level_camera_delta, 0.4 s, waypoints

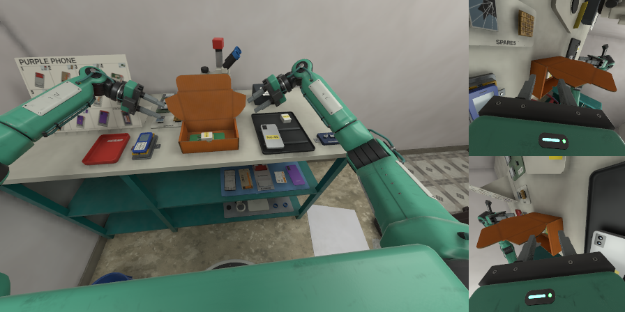R 82 344 598, -82 57 -10, 57 82 7, 47. L -301 343 555, 82 57 8, 57 -82 7, 47. Base. Camera 465, 0 74 67, 100 0 0

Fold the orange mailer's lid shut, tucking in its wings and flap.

R491500489 L510501494 B500500500
